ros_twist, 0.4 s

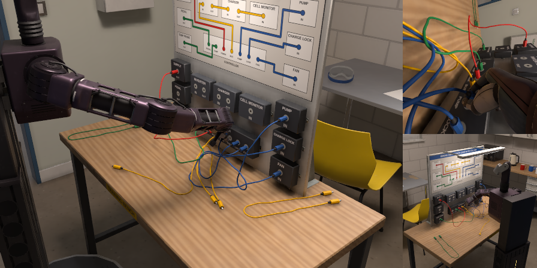R 647 -84 903, 60 15 -78, -25 97 0, 0, tips 13 34 103, 14 44 104, 6 38 54, -8 36 48, -18 35 43. Base. Camera 78 -1238 1568, 34 83 -45, 93 -38 0

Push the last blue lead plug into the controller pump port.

twist: {linear: {x: -0.075, y: -0.017, z: 0.004}, angular: {x: -0.06, y: 0.10, z: -0.19}}
gripper: {position: 0.000}
thumb: {thumb_x: -0.002, thumb_y: -0.016, thumb_z: 0.003}
index: {index_x: -0.001, index_y: 0.015, index_z: 0.003}
middle: {middle_x: 0.000, middle_y: 0.000, middle_z: 0.000}
ring: {ring_x: 0.000, ring_y: 0.000, ring_z: 0.000}
little: {little_x: 0.000, little_y: 0.000, little_z: 0.000}
cmd_vel: {linear: {x: 0.000, y: 0.000}, angular: {z: 0.000}}
